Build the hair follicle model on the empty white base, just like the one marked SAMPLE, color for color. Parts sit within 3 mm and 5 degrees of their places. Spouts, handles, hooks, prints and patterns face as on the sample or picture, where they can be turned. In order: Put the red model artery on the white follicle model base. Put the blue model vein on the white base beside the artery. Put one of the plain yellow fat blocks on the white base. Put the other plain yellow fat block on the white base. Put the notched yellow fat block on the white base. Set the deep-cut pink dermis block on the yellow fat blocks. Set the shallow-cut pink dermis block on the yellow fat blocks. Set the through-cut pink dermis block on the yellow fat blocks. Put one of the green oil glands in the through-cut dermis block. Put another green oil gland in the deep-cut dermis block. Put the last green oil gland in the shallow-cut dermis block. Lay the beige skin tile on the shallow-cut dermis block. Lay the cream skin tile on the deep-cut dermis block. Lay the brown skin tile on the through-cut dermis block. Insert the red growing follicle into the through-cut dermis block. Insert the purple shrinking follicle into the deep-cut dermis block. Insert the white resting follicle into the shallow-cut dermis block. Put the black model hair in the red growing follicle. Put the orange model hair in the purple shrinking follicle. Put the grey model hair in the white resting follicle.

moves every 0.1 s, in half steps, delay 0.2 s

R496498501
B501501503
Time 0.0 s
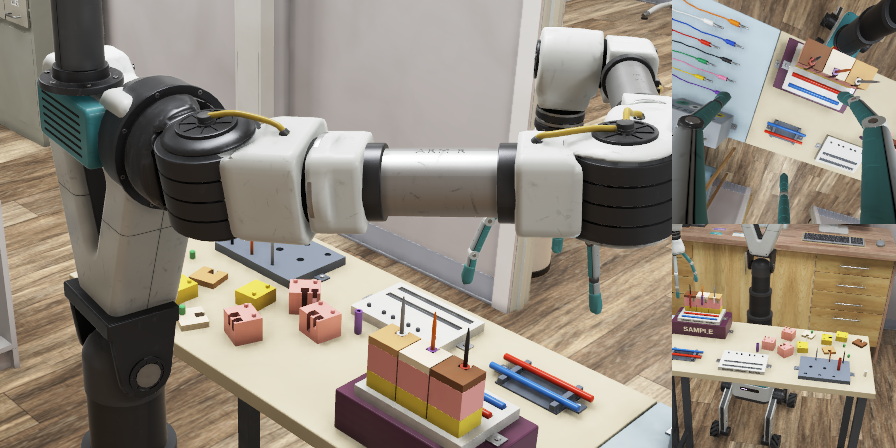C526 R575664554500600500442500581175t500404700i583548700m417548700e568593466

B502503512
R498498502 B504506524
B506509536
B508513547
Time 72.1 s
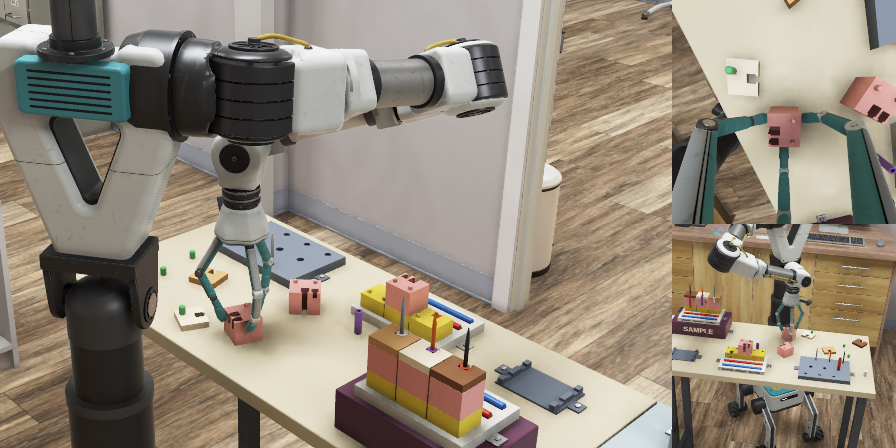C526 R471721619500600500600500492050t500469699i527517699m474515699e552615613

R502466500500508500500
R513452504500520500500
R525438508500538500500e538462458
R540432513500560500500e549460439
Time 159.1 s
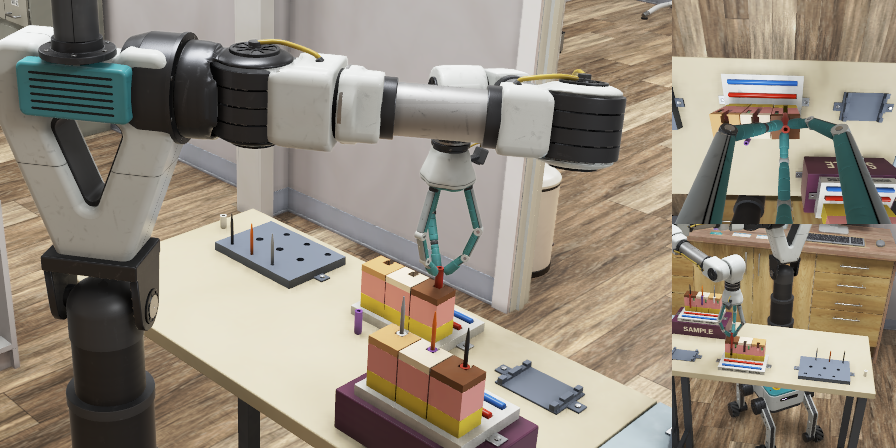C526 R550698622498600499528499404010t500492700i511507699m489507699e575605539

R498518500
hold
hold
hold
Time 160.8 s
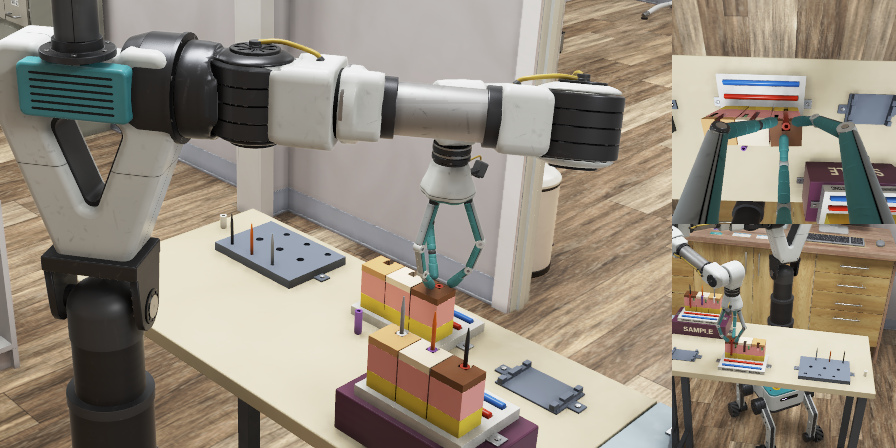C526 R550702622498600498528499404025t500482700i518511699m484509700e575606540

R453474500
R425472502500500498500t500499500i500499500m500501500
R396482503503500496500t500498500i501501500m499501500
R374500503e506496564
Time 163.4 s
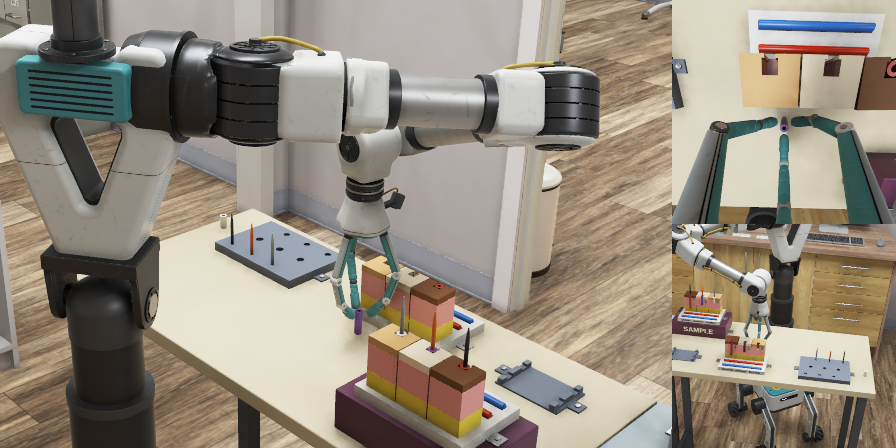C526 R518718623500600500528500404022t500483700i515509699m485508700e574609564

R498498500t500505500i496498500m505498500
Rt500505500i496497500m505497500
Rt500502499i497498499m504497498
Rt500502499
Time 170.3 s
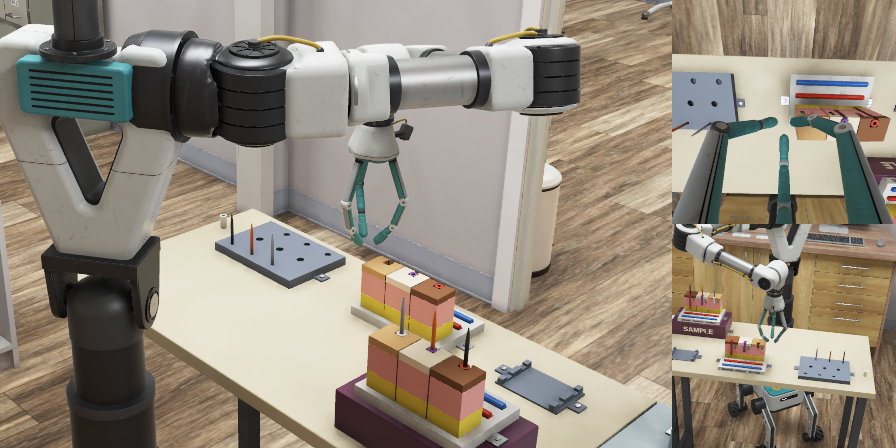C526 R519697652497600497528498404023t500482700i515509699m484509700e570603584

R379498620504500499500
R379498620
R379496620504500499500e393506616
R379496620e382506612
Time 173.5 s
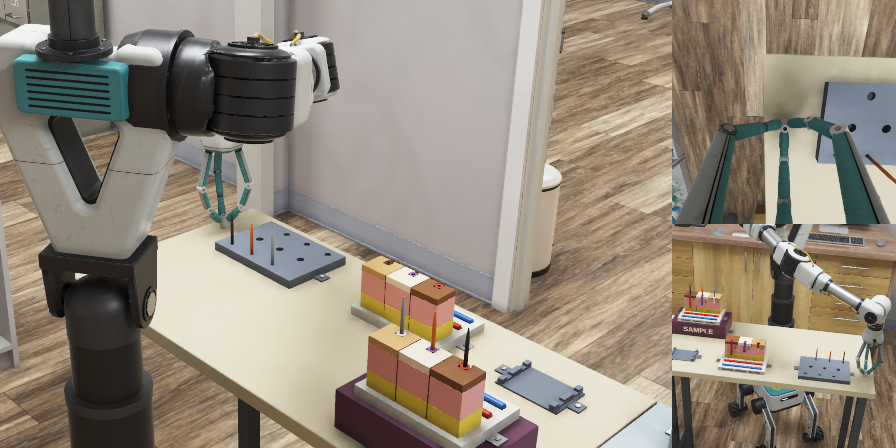C526 R453722721500600500528500404010t500490700i511506700m490506701e493624645

Rm505497498
hold
hold
R498492498
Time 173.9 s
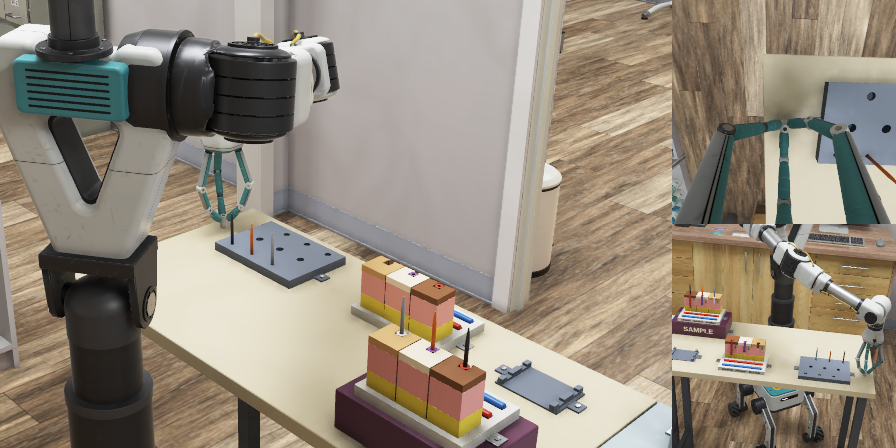C526 R453722721500600500528500404010t500490699i511506699m490506700e493624645

R499484496
R506468491
R514452480
R535432459
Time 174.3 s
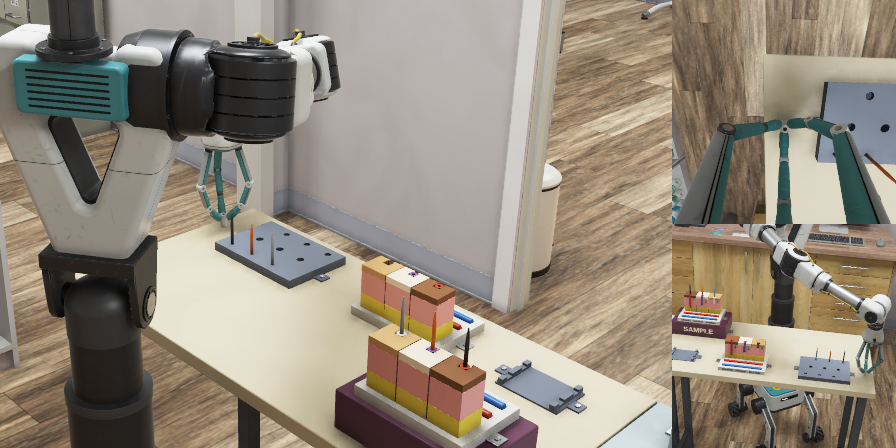C526 R453721721500600500528500404010t500490699i511506699m490506700e493623645

R557416437
R584406411
R602402389
R612408377
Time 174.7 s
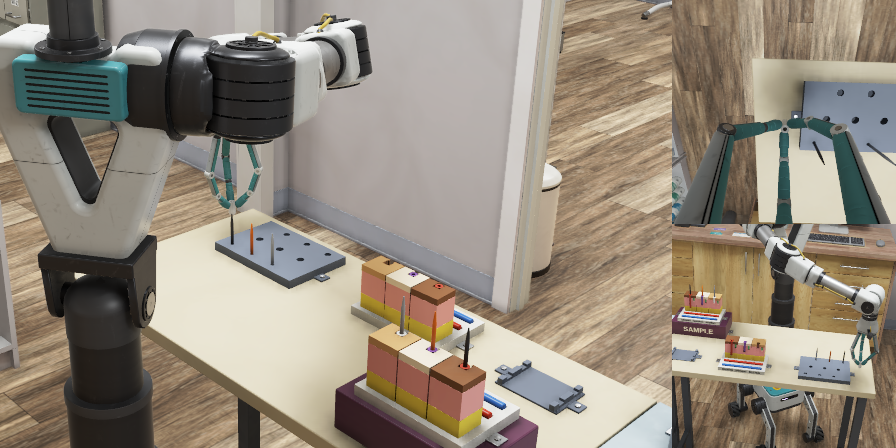C526 R461708713500600501528501404010t500490699i511506699m490506700e512614641

R615420371
R617440372e638452402
R617458374e628466392
R617476374e619480382
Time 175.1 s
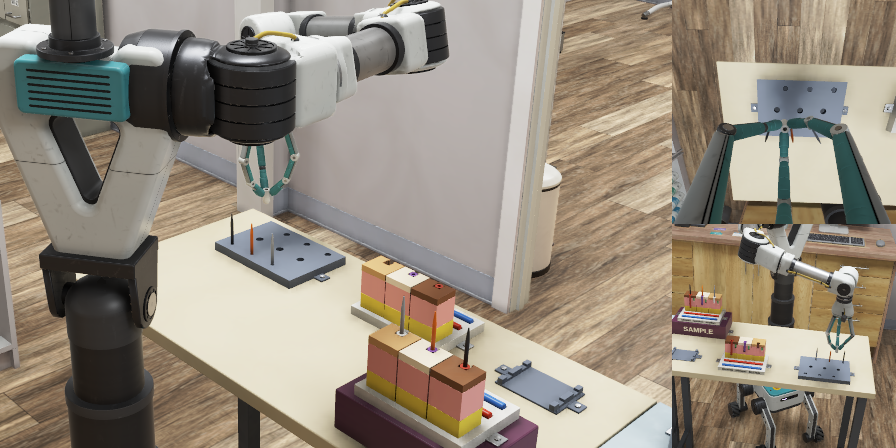C526 R481695693500600502528502404010t500490699i511506699m490506700e539603627

R617488374
R617494374
R617498374
R617498374
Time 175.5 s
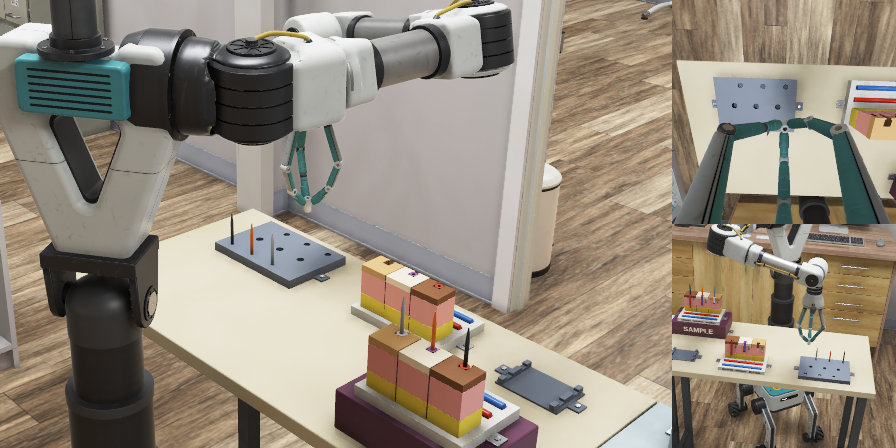C526 R500692672500600501528501404010t500490699i510506699m490506700e558601606

R614498375
R607498384
R592498396
R570504421
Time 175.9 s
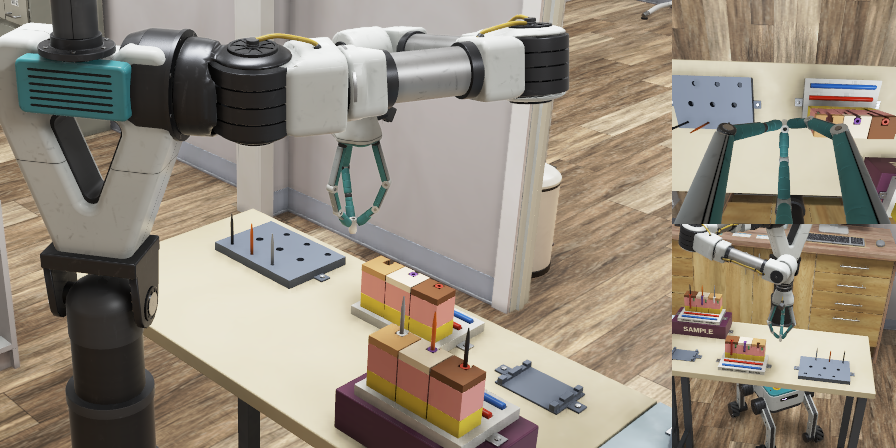C526 R518692654500600501528501404010t500490699i510506699m490506700e569601587

R548510445
R525518470
R508522487
hold
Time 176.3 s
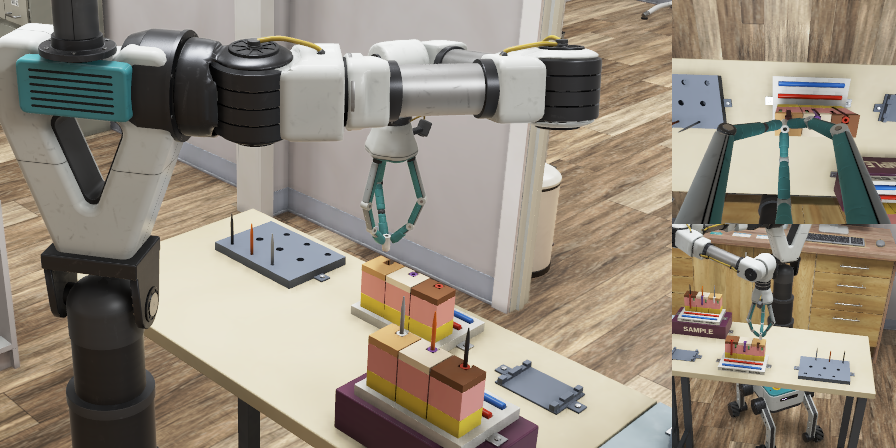C526 R530693641500600501528501404010t500490699i510506699m490506700e574603567

R496508499
hold
hold
hold
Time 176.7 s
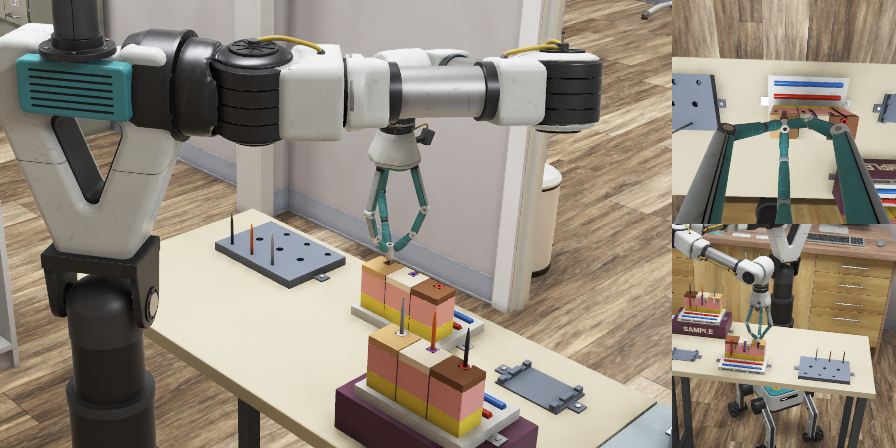C526 R531696640500600500528500404010t500490699i510506699m490506700e574604566

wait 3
R498500498
R498504500
R498506500e502496498
R498508500
R498508500
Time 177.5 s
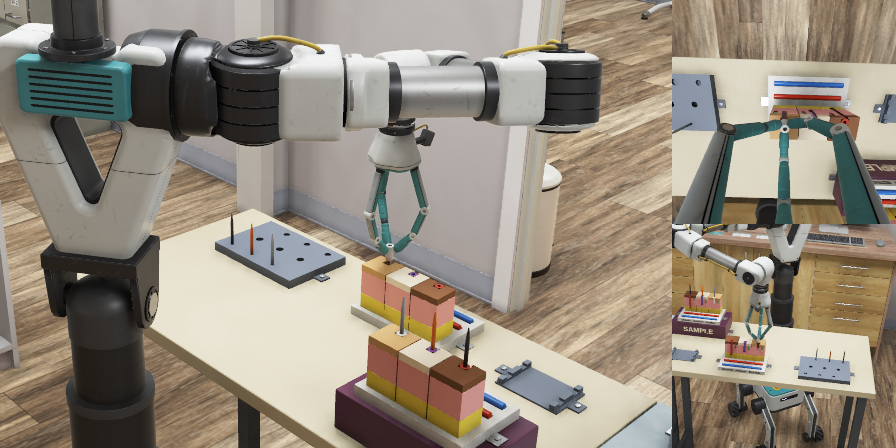C526 R531697640500600500528500404010t500490699i510506699m490506700e574604566

R498510498
R498514500495500503500
R500518502490500509500
R499518504
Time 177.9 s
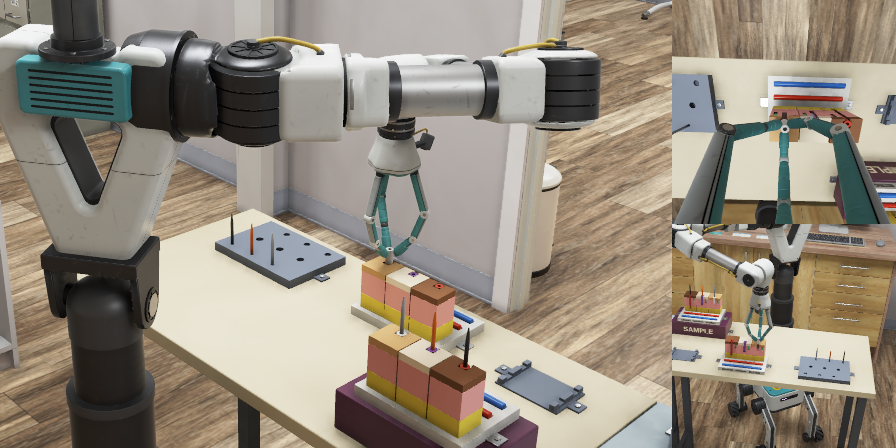C526 R531699640500600500528500404010t500490699i510506699m490506700e574603567

R498514502
R496506499
hold
hold
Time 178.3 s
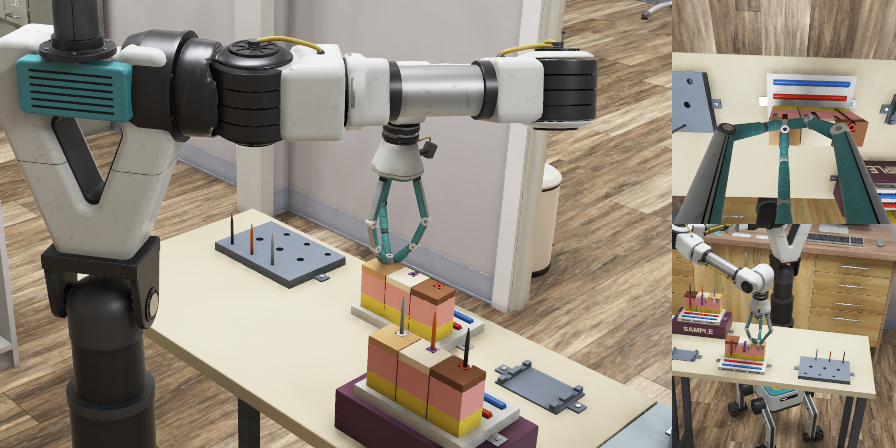C526 R531702641496600496528497404010t500490699i510506699m490506700e574604569

hold
Rt500501500i498499500m503498499
R496496497t500499500i500500501m500500501
Ri501500500m499501500
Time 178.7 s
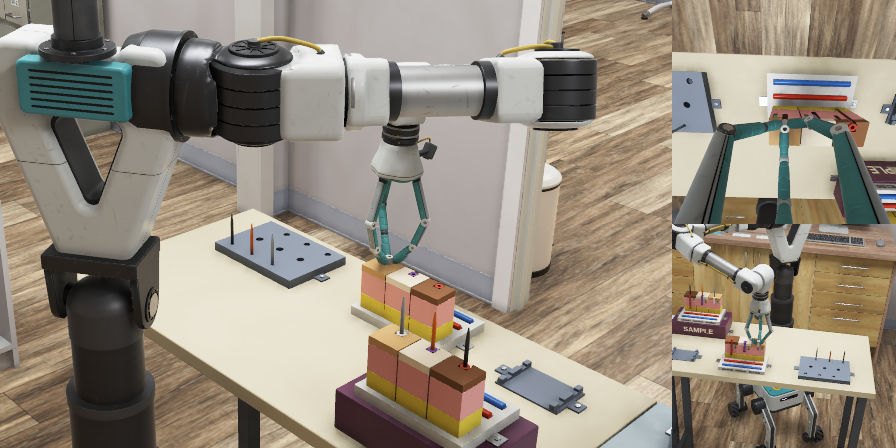C526 R531702641496600496528497404010t500490699i511506699m490506700e574604569

Rt500498500i502501500m499501500
R498496500t500498500i502501499m498501499
Rt500497500i503502500m497501500
Rt500495500i504502500m496502500
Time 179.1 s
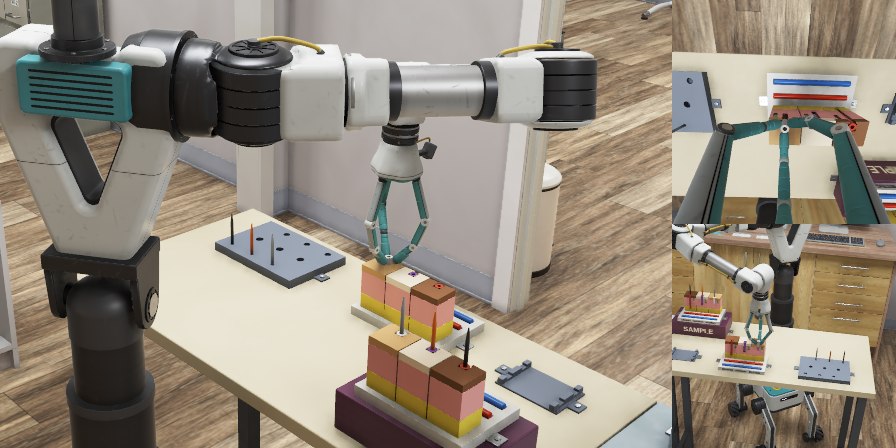C526 R531702641496600496528497404014t500488699i512507699m488507700e574604569

Rt500495500i502502500m497502500
Ri501501500
hold
hold
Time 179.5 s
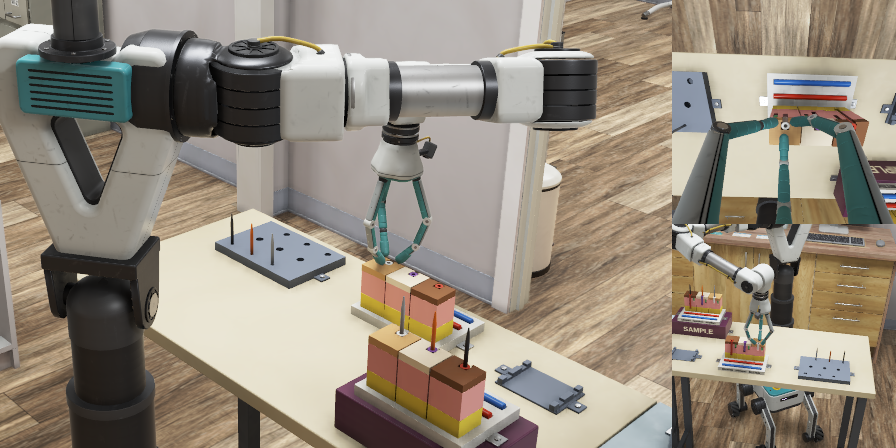C526 R531702641496600496528497404023t500482699i515509699m484509700e574604569

R489488504t500502500i498499500m503498499
R475480514t500503499i496498499m505497498
R452472531t500501500i499499500m502499500
R431472549t500502499i497498499m503498499
R407480570502500498500t500500501i500500501m499501501e471490603
R389488583
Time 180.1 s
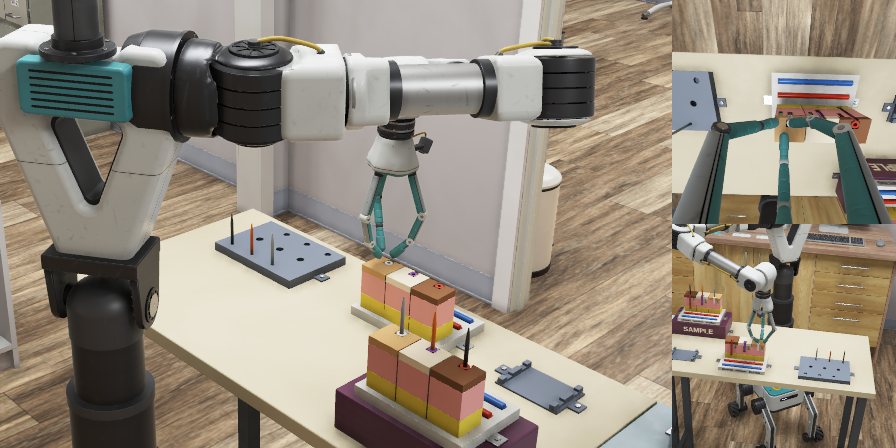C526 R528699643496600496528497404017t500484699i513508699m488507699e573604572

R375494591503500496500
R369498594m499500500
R368498596505500497500
R368498596e419502622
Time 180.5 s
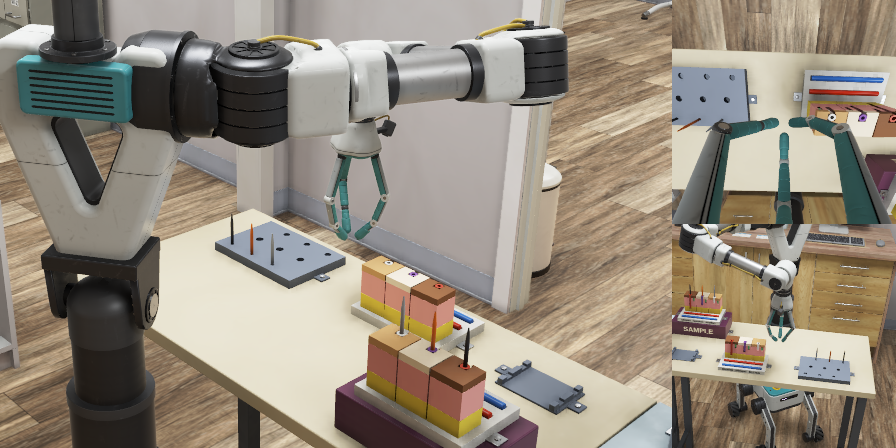C526 R512697656497600497528498404018t500484700i513507700m487508700e567602591

R371498594e409498617
R371498594504500499500e403502609
R371498594e396508602
R373498592504500499500e391512593
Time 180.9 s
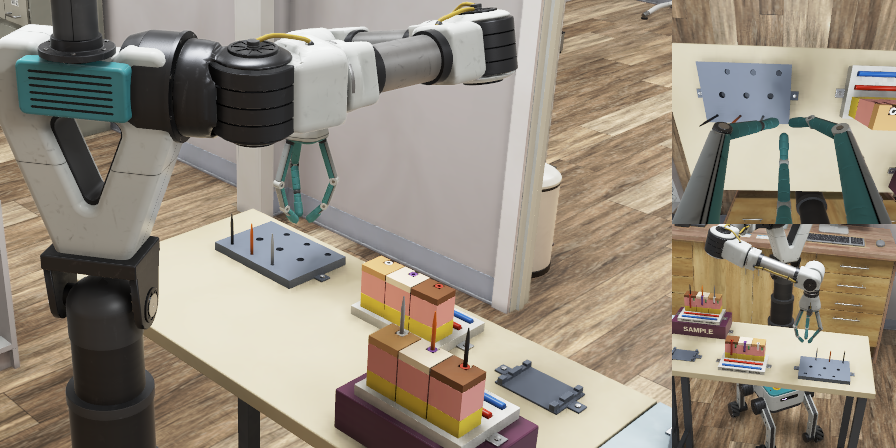C526 R490697672499600498528498404018t500484700i513507700m487508699e553602613

R385502582
R401510571504500499500
R427524551
R450536534502500498500
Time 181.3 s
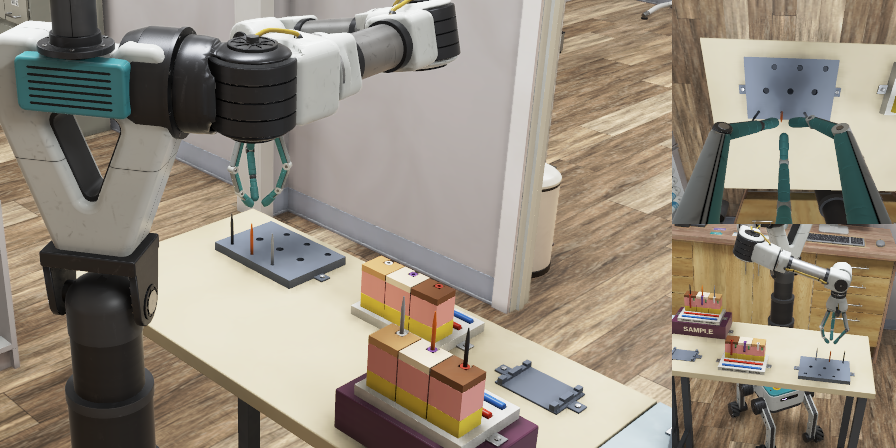C526 R470697687499600499528499404018t500484700i513507700m487508699e534604630

R475538518
R489530506
R496518499
R498506498
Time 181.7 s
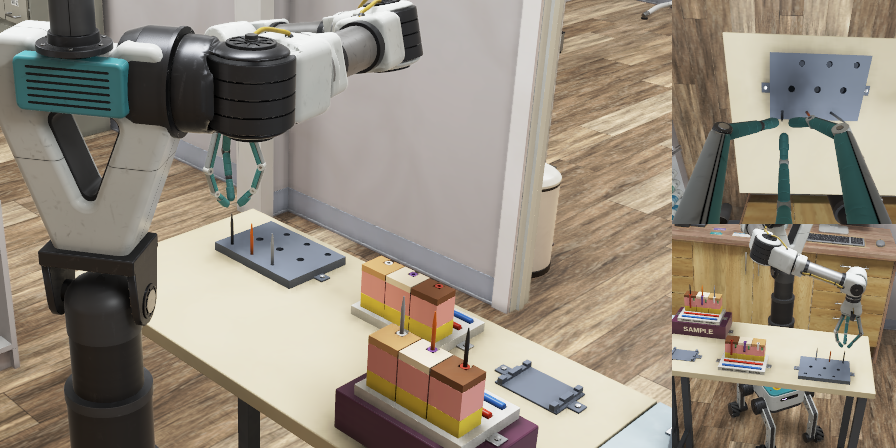C526 R460703695500600500528499404018t500484700i513507700m487508699e523607637

hold
hold
R498514500
R498530500
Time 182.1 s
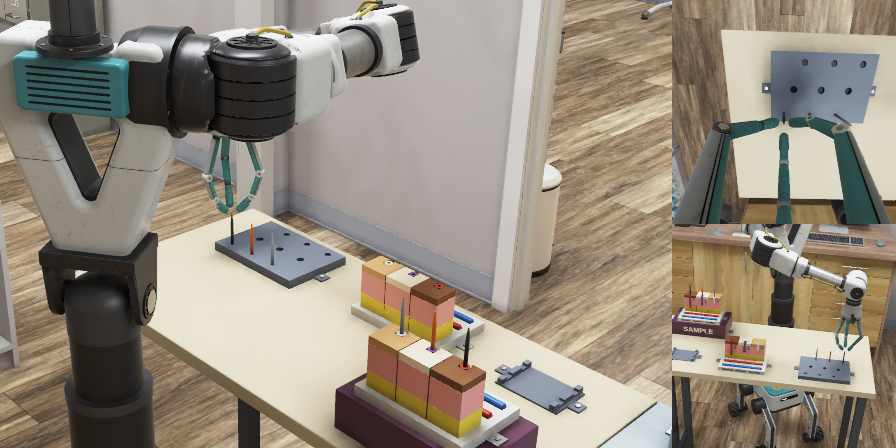C526 R460705695500600500528500404018t500484700i513507700m487508699e523609637

R498548500
R498554498
R498552498
R498546498
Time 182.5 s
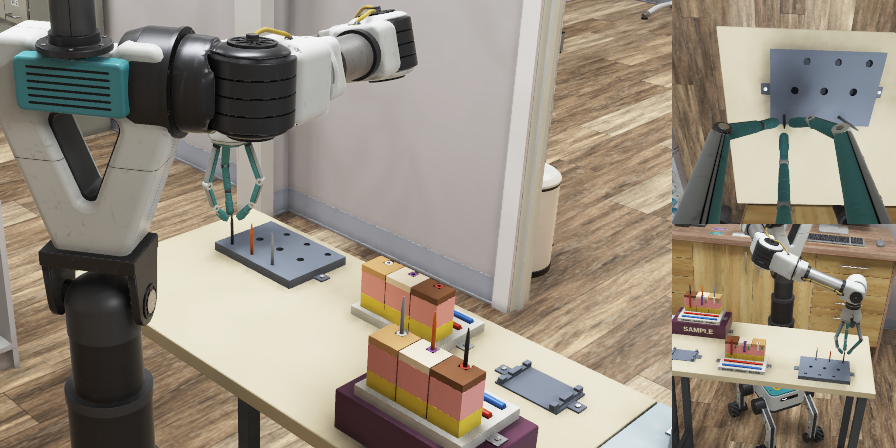C526 R460710695500600500528500404018t500484700i513507700m487508699e522611637

R498536498
R498526500t500504500i497498500m502499500
Rt500506500i495497500m504498500
R496506497t500506500i495497500m504498500
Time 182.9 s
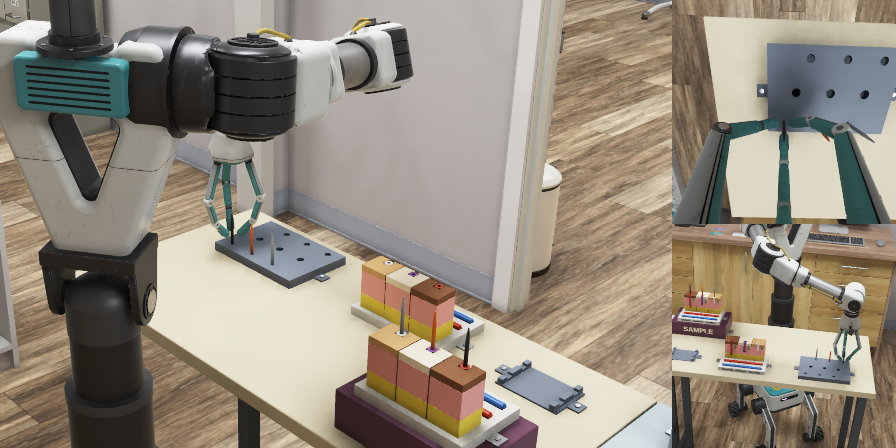C526 R460718695500600500528500404018t500484700i513507700m487508699e521616637

Rt500506500i495497500m504498500
R498500498t500506500i495497500m504498500
Rt500506499i495497499m504497500
Rt500503499i496498498m502498499
